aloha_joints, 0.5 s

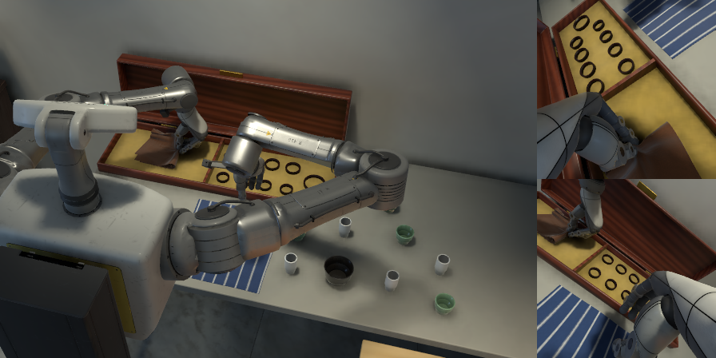R joints 66 64 -69 127 -130 78 -99, 504 -176 132, -9 0 -100, 100 1 -9, 38, tips 14 23 134, 25 78 136, 6 78 135, -11 78 132. L joints 69 24 -69 65 79 -75 -34, 714 80 39, -3 47 -88, -5 88 47, 0, tips 17 -44 134, 26 -55 136, 5 -51 136, -11 -51 131. Torso joints 741. Base. Camera -617 -496 1382, 68 16 -72, 24 -97 2
[1.210, 0.414, -1.206, 1.135, 1.378, -1.315, -0.601, 0.00, 0.017, -0.044, 0.134, 0.026, -0.055, 0.136, 0.005, -0.051, 0.136, -0.011, -0.051, 0.131, 1.144, 1.114, -1.210, 2.211, -2.265, 1.361, -1.735, 0.37, 0.014, 0.023, 0.134, 0.025, 0.078, 0.136, 0.006, 0.078, 0.135, -0.011, 0.078, 0.132, 0.741, 0.000, 0.000, 0.000]

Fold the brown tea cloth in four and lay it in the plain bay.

[1.208, 0.397, -1.209, 1.117, 1.371, -1.306, -0.603, 0.00, 0.021, -0.079, 0.115, 0.019, -0.031, 0.125, 0.005, -0.040, 0.129, -0.011, -0.051, 0.131, 1.144, 1.115, -1.210, 2.211, -2.265, 1.360, -1.735, 0.37, 0.014, 0.023, 0.134, 0.025, 0.078, 0.136, 0.006, 0.078, 0.135, -0.011, 0.078, 0.132, 0.741, 0.000, 0.000, 0.000]
